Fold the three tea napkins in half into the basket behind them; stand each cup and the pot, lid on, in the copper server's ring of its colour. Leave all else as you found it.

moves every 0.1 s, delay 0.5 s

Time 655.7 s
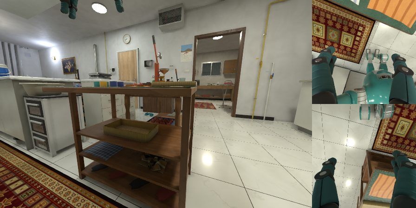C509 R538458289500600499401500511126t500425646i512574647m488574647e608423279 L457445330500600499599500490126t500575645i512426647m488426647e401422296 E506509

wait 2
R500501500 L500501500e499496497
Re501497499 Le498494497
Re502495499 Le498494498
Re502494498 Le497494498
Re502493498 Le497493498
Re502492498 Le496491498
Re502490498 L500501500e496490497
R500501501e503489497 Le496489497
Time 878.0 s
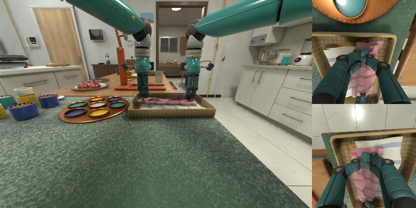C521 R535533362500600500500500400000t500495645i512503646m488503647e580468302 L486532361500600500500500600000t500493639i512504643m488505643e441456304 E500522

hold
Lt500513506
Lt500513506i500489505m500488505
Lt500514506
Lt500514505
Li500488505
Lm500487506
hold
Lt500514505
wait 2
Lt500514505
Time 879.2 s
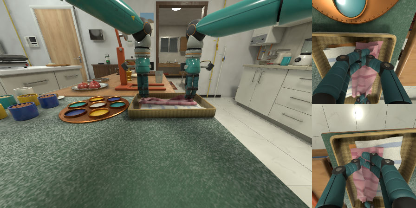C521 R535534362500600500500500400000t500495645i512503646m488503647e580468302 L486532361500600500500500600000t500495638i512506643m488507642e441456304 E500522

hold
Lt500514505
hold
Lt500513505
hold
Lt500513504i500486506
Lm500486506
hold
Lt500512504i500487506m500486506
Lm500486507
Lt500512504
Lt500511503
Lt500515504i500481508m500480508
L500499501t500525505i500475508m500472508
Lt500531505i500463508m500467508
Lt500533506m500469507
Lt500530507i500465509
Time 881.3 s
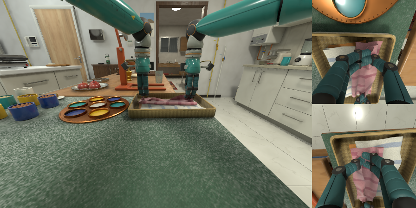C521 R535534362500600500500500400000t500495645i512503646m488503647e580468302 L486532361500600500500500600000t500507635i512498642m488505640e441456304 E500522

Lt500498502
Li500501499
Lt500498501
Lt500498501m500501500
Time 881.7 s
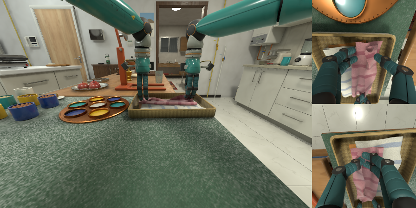C521 R535534362500600500500500400000t500495645i512503646m488503647e580468302 L486532361500600500500500600040t500531642i512472649m488474648e441456304 E500522

hold
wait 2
L500499501
L501498501t500499500i500501499m500501499
L501497502
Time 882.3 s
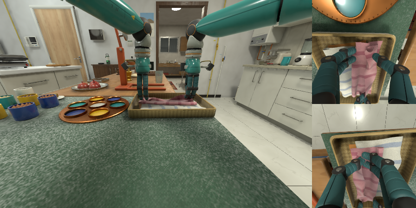C521 R535534362500600500500500400000t500495645i512503646m488503647e580468302 L486532361500600500500500600036t500527645i512474647m488474647e441456304 E500522

L501497502t500499501
L501497502
L501497502
L500497502
L500497502
hold
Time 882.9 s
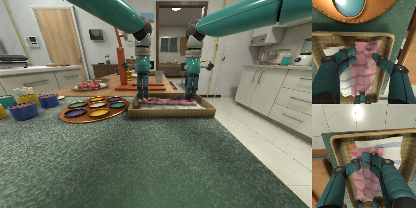C521 R535534362500600500500500400000t500495645i512503646m488503647e580468302 L486531362500600500500500600034t500527645i512475646m488475646e442456304 E500522

L500499501
hold
L500500500
hold
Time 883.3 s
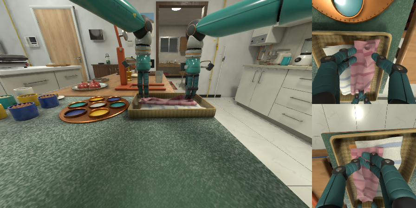C521 R535534362500600500500500400000t500495645i512503646m488503647e580468302 L487530363500600500500500600034t500526646i512475646m488475646e442455304 E500522

hold
L499501501499500500500t500496499i500503500m500503500
L499502502t500492498i500505499m500505499
L499504502498500500500t500497500i500502500m500502500
L498506503498500500500t500492498i500505499m500506499
L498508503498500500500t500485494i500512496m500512496
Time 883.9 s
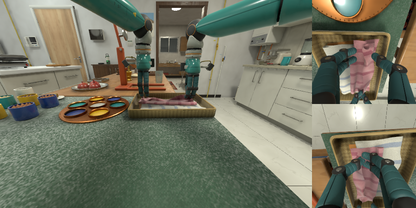C521 R535534362500600500500500400000t500495645i512503646m488503647e580468302 L487529363500600500500500600034t500526646i512475646m488475646e443455304 E500522

L499508502497500500500t500502501i500500501m500499501
L500509501
L500509501498500500500
L499509501
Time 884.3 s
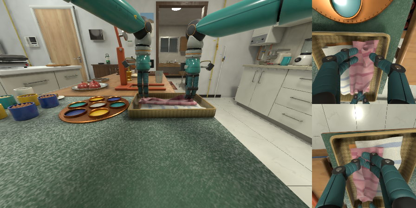C521 R535534362500600500500500400000t500495645i512503646m488503647e580469302 L486531364500600498500502600024t500520645i512479646m488479646e445458305 E500522

L500509500499500500500m500499500
L500506500i500499500
L501504500
hold
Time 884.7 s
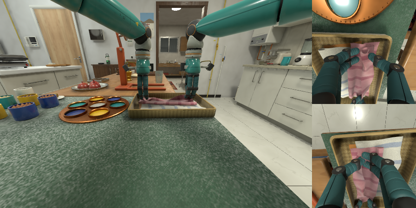C521 R535534362500600500500500400000t500495645i512503646m488503647e580468302 L486535364500600494500506600024t500521645i512480647m488479647e449462305 E500522

hold
hold
Li500498500
hold
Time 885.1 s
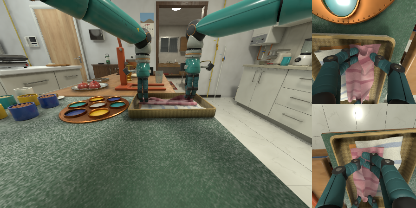C521 R535534362500600500500500400000t500495645i512503646m488503647e580468302 L486538364500600493500507600026t500522646i512479647m488479647e450465304 E500522

Lt500495500i500504500m500505500
hold
Lt500494500m500505500
Lt500495500i500504500m500505500
Lt500495500i500504500m500505500
Lt500495500i500504500m500505500
Lt500494500i500504500m500506500
Lt500494500i500505500m500506500
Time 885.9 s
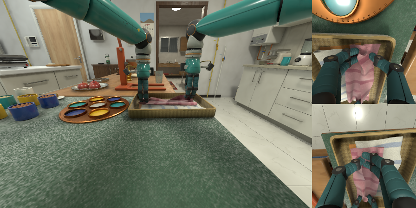C521 R535534362500600500500500400000t500495645i512503646m488503647e580469302 L486538364500600493500507600019t500518646i512482646m488482647e450465304 E500522

Lt500494500m500506500
Lt500494499i500505500m500507499
Lt500493499i500505500m500507499
Lt500498499i500506500m500508499
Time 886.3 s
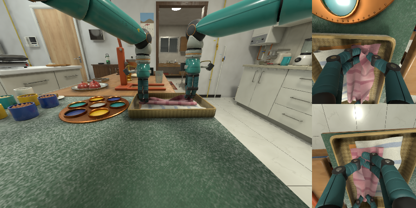C521 R535534362500600500500500400000t500495645i512503646m488503647e580469302 L486538364500600493500507600009t500512646i512486646m488487647e450465304 E500522

Li500507499m500503498
Li500508499m500503498
Li500508499
R500500500 Lt500493498i500505498m500506498
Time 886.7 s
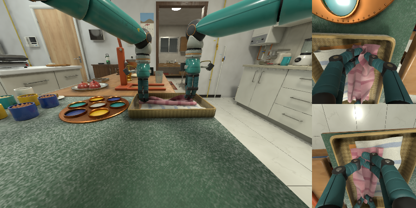C521 R535534362500600500500500400000t500495645i512503646m488503647e580469302 L486537364500600493500507600001t500508647i512489648m488490648e450465305 E500522

Lt500480490i500515492m500516493
Lt500469481i500523486m500525487
Lt500465475i500528483m500529483
Lt500466476
Lm500527484
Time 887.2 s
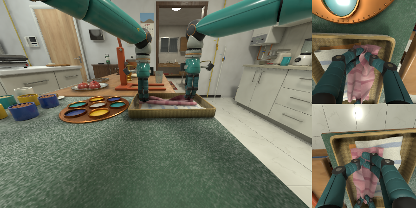C521 R535534362500600500500500400000t500495645i512503646m488503647e580469302 L486537364500600493500507600000t500509647i512493648m488491648e450465305 E500522

Lt500469479i500525485
hold
hold
R500499500 L499500499
R500497500 L500497498501500500500
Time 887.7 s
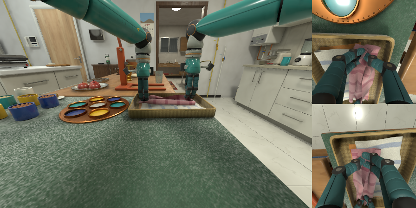C521 R535534362500600500500500400000t500495645i512503646m488503647e580469302 L486537364500600493500507600000t500505644i512495646m488494646e450465305 E500522

R500493499 L501492497503500500500
R500489498 L501485496504500500500
R501486497 L501480494504500500500
R501485497 L500478494504500500500
R501483496501500500500e507487498 L500477493504500500500
R501481495502500500500 L500477493503500500500m500526485
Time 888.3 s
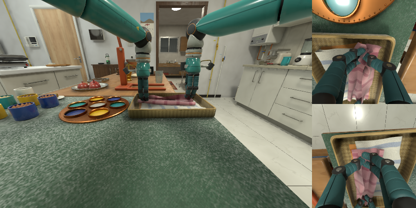C521 R535532362500600500500500400000t500495645i512503646m488503647e580468302 L486536364500600495500505600000t500504644i512496646m488494646e447462305 E500522

R502480495502500500500 L500477492503500500500e490478496
R501480495503500500500 L500477492503500500500
R502482494503500500500 L500480492t500472480
R501485494503500500500 L500485494
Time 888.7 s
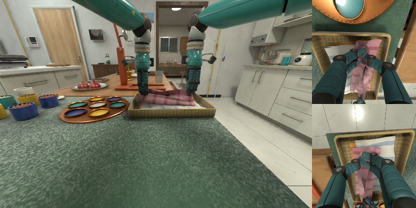C521 R536525360500600501500501400000t500495645i512503646m488503647e583464302 L486526361500600502500498600000t500503644i512497645m488494646e440452304 E500522

R501489497 L500489496500500500500
R501493498501500500500 L500493497
R500497499
hold
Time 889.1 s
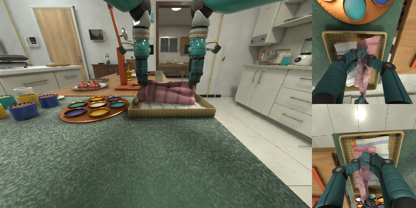C521 R536517358500600505500505400000t500495645i512503646m488503647e587459300 L486516358500600506500494600000t500503644i512497645m488494646e435444302 E500522

hold
R500500500
L500500500501500500500m500488500
hold
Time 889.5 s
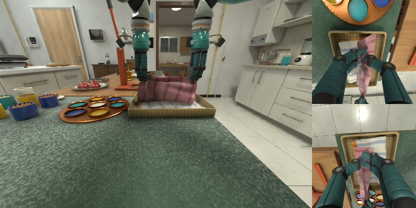C521 R537513357500600508500508400000t500495645i512503646m488503647e589457299 L486513357500600506500494600000t500503644i512497645m488494646e434441302 E500522

Lm500488500
Lm500485500
Lm500487501
Lm500490500
hold
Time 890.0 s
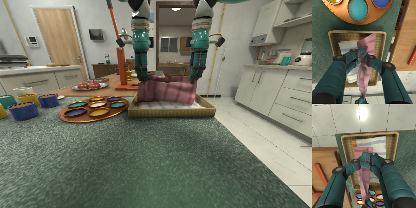C521 R537513357500600508500508400000t500495645i512503646m488503647e589457299 L486513357500600507500493600000t500500643i512495646m488487646e434441301 E500522

hold
hold
hold
R500499500 L500499500
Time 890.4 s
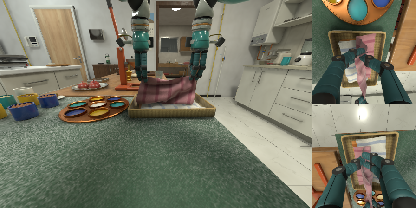C521 R537513357500600508500508400000t500495645i512503646m488503647e589457299 L486513357500600507500493600000t500497642i512494646m488472647e434441301 E500522

R500498501 L500498500
R500497502 L500495502
R500496502 L500493503
R500494503501500500500 L500491503501500500500
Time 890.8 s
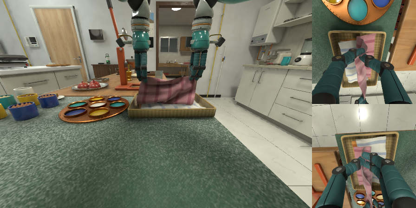C521 R537513357500600508500508400000t500495645i512503646m488503647e589457299 L486513357500600507500493600000t500497642i512494646m488470647e434441301 E500522

R501493503 L499489503
R501491503501500500500 L499486503
R501489504501500500500 L499484504501500500500
R501487504 L499482504
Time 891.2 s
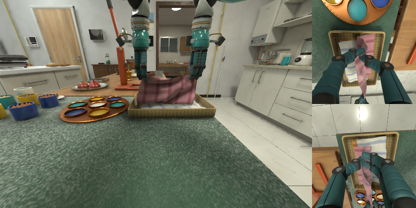C521 R537512358500600508500508400000t500495645i512503646m488503647e588456299 L486511357500600507500493600000t500497642i512494646m488470647e434441301 E500522

R501486503501500500500 L499481504501499500500
R501486502 L499481503501499500500
R501486502501500500500 L499481502501500500500
R500485502 L499480502
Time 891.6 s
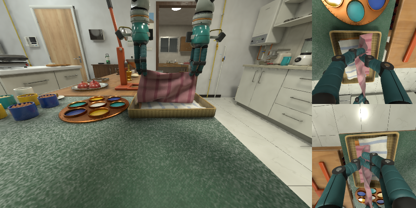C521 R537508359500600509500509400000t500495645i512503646m488503647e588455299 L486505359500600509500491600000t500497642i512494646m488470647e435438301 E500522

R501485501 L499480501
R501485500 L499480500
R501483499 L499479500
R500481499e498488498 L499478499
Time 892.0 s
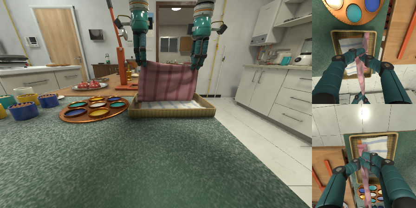C521 R537502360500599511500511401000t500495645i512503646m488503647e587452299 L486497360500599510500490599000t500497642i512494646m488470647e435435299 E500522

R501480498 L499477498
R501480497 L499478497
R501482496t500532477 L499480496
R501486496 L499484496
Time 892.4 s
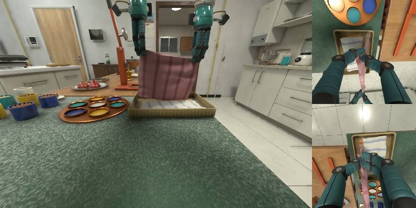C521 R537495360500599511500511401000t500495645i512503646m488503647e586449299 L485488360500599510500490599000t500497642i512494646m488470647e436431298 E500522

R500489495 L499488495
R501493492 L499492492e496490495
R501496489 L499494488
R501497485 L499496485
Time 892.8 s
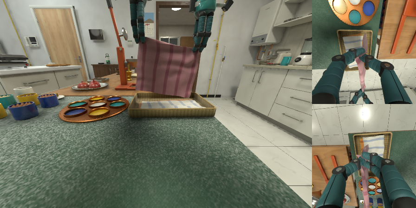C521 R538486359500599511500511401000t500495645i512503646m488503647e586444298 L485478359500599510500490599000t500497642i512494646m488470647e437427297 E500522

R501498483 L499498483
R501498484 L499498483
R501499485 L499499484
R501500487 L499500486
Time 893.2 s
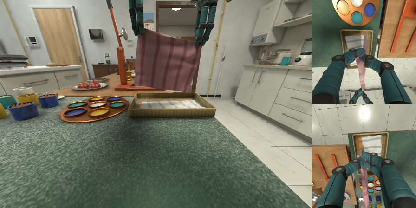C521 R538482356500599511501511401000t500495645i512503646m488503647e588442297 L485474355500599511500489599000t500497642i512494646m488470647e435424294 E500522

R501501489 L499500489
R501501492 L500500492
R501501496 L500500495
R501501498
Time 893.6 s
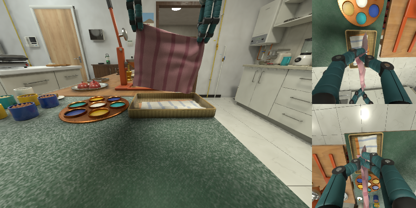C521 R538481349500599511500511401000t500495645i512503646m488503647e592442294 L485473348500599511500489599000t500497642i512494646m488470647e430421292 E500522

hold
hold
hold
hold
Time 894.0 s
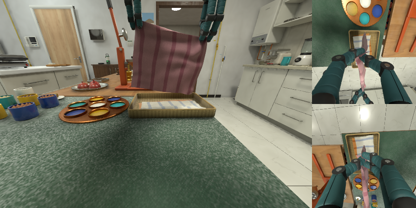C521 R538481345500599511501511401000t500495645i512503646m488503647e594442293 L485473345500599511500489599000t500497642i512494646m488470647e428420291 E500522

hold
hold
hold
hold
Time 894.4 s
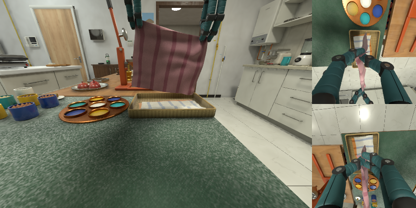C521 R538481345500599511501511401000t500495645i512503646m488503647e594442293 L485473345500599510500490599000t500497642i512494646m488470647e428420291 E500522

R501501499 L499501499
R501501498 L499501497
R500501495499501500500 L499501494499500500500
R500501491 L499501491498500501500
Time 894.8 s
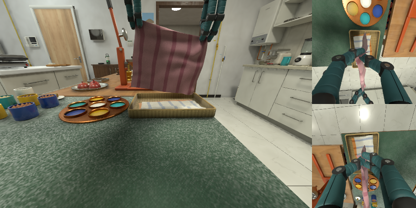C521 R538481345500599511501511401000t500495645i512503646m488503647e594442293 L485473345500599510500490599000t500497642i512494646m488470647e428420291 E500522

R500501488498500500500 L498502488498500501500
R500501486497500500500e504498497 L498502485497500500500
R500501483496500499500e505497496 L498502482496500500500
R500501479496500499500e506498496 L498503479496500500500
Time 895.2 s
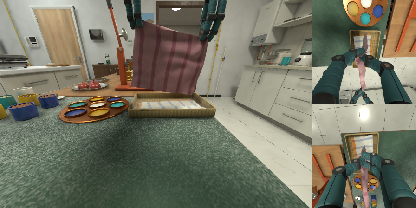C521 R537481344500599510500510401000t500495645i512503646m488503647e595442293 L485473343500600510500490600000t500497642i512494646m488470647e427420291 E500522

R500502476495500500500e507500496 L498503476496500500500
R499503473494500500500e507501496 L498504473495500500500
R499503471494501500500e507501496 L498505471494500500500
R499502470494501500500e507499495 L497505470493500500500
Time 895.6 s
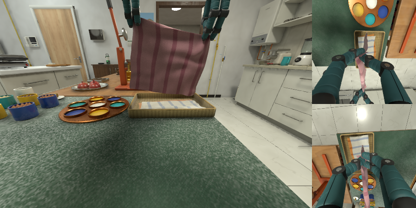C521 R537481337500600506500506400000t500495645i512503646m488503647e597441292 L485473337500600506500494600000t500497642i512494646m488470647e425419290 E500522

R499502470494500500500e506497495 L498504468493500500500
R499503469494500500500 L498505468493500500500
R499502469494500500500 L498505468494500500500
R499504469493500500500 L497507468493500501500
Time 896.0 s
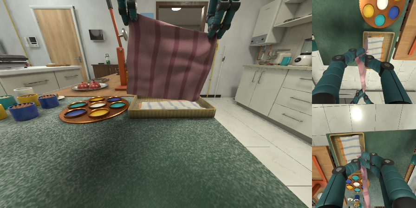C521 R537483326500600499500499400000t500495645i512503646m488503647e600442290 L484475326500600499500501600000t500497642i512494646m488470647e420418288 E500522

R499504469493500500500 L497506469493500500500e493498496
R499505469493500500500 L498507469493500500500e493498496
R499505469493500500500 L498507468493500500500e493500497
R499506469493500500500 L498508468492500500500e494502498
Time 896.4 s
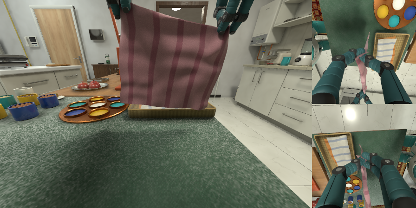C521 R536483312500600491500491400000t500495645i512502646m488503647e603441288 L483477312500600491500509600000t500497642i512494646m488470647e416417286 E500522

R498506469493500500500 L498508468492500500500
R499507469492500500500 L497508469493500500500
R499508469493500500500 L498509469493501500500
R499509470493501500500e504501497 L498510469493501500500
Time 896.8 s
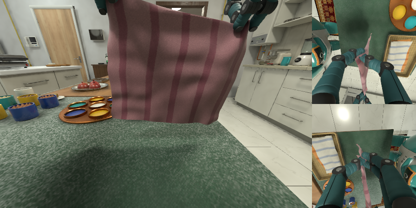C521 R535485298500598482500482402000t500495645i512502646m488503647e605441286 L483480298500598481499519598000t500497641i512494646m488470647e413417284 E500522

R500509472493501500500 L498510471493500501500
R500509474494500500500 L499510473494500500500
R500510477495500500500 L499510476494500500500
R499510480495500500500 L498510480495500500500
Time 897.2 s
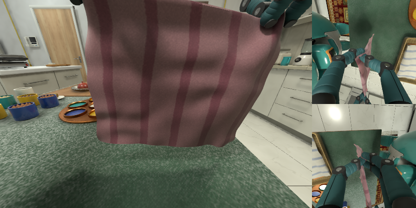C521 R535487285500596472501472404000t500495645i512502646m488503647e607442285 L482483285500596472500528596000t500497641i512494646m488470647e410418283 E500522

R500510483495500500500 L499510483496500500500
R500509485496500500500 L499509485496500500500
R500508488497500500500 L499507487497500500500
R500507491 L499506490498500500500
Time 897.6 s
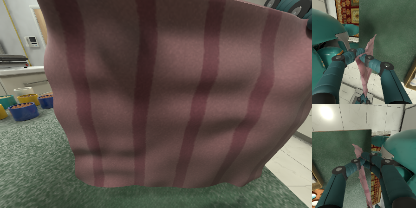C521 R535491273500594465500465406000t500495645i512502646m488503647e608444285 L482487273500593464500536593000t500497641i512494646m488470647e409419284 E500522

R500505494 L499504494498500500500
R500503496499500500500 L499503496
hold
hold
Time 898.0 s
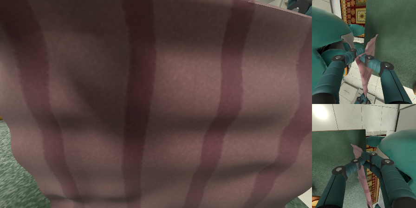C521 R534495267500591460500460409000t500495645i512502646m488503647e609446285 L482490267500591459500541591000t500497641i512494646m488470647e409421285 E500522

R501500499
hold
hold
hold
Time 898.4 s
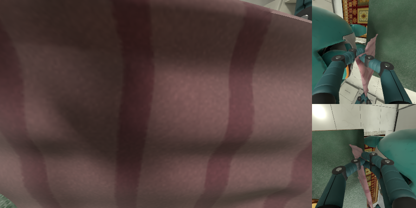C521 R534496265500591459500459409000t500495645i512502646m488503647e609447285 L482492265500591458500542591000t500497641i512494646m488470647e409421285 E500522

hold
hold
hold
R500502500 L499501500
